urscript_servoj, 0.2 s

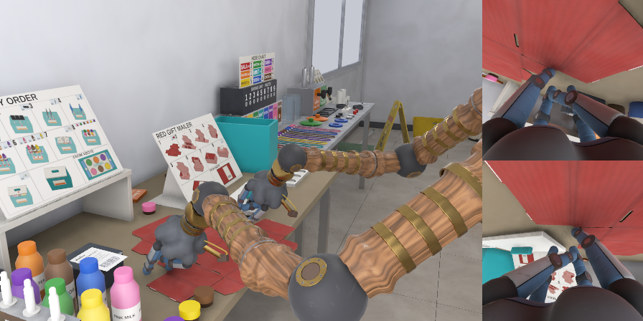R joints 44 46 -84 100 11 -89 18, 796 -220 801, 56 -26 -79, 77 52 38, 0, tips 0 27 161, 33 5 190, -1 36 190, -32 4 190. L joints 44 55 -86 89 33 -61 19, 870 174 789, 59 -12 -80, -68 45 -58, 0, tips 0 -27 160, 31 -4 189, -1 -36 190, -32 -4 190. Torso joints 302. Base. Camera 256 1012 1377, 40 -87 -29, -91 -42 0
servoj([0.7738, 0.8113, -1.4739, 1.7502, 0.1885, -1.5519, 0.3199]) # right
rq_move(255) # right
set_thumb([0.000, 0.027, 0.161]) # right
set_index([0.033, 0.005, 0.190]) # right
set_middle([-0.001, 0.036, 0.190]) # right
set_ring([-0.032, 0.004, 0.190]) # right
servoj([0.7674, 0.9539, -1.5037, 1.5529, 0.5810, -1.0646, 0.3265]) # left
rq_move(255) # left
set_thumb([0.000, -0.027, 0.160]) # left
set_index([0.031, -0.004, 0.189]) # left
set_middle([-0.001, -0.036, 0.190]) # left
set_ring([-0.032, -0.004, 0.190]) # left
set_torso([0.302])
set_base([0.000, 0.000, 0.0000])

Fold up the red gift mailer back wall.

servoj([0.8260, 0.8083, -1.4853, 1.7636, 0.1970, -1.5282, 0.2843]) # right
set_thumb([0.000, 0.028, 0.160]) # right
set_index([0.035, 0.002, 0.191]) # right
set_middle([-0.001, 0.034, 0.189]) # right
servoj([0.7377, 0.9425, -1.5017, 1.5672, 0.5432, -1.0986, 0.3697]) # left
set_thumb([0.000, -0.028, 0.158]) # left
set_index([0.037, -0.003, 0.190]) # left
set_middle([-0.001, -0.033, 0.190]) # left
set_base([0.000, 0.000, -0.0001])
